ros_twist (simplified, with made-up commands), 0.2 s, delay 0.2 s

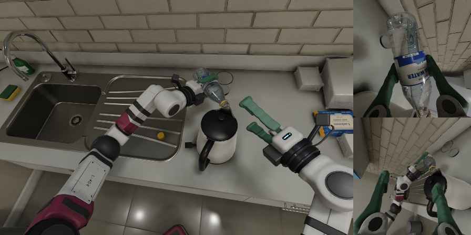R 576 196 336, 11 97 -23, 21 -25 -95, 100. L 648 417 197, 92 9 -38, 37 8 93, 58. Camera 332 88 741, 21 47 -86, 81 -58 -12

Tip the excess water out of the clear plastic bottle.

right_twist: {linear: {x: 0.000, y: 0.000, z: 0.000}, angular: {x: 0.00, y: 0.00, z: 0.00}}
right_gripper: {position: 0.100}
left_twist: {linear: {x: 0.000, y: 0.000, z: 0.000}, angular: {x: 0.00, y: 0.00, z: 0.00}}
left_gripper: {position: 0.056}
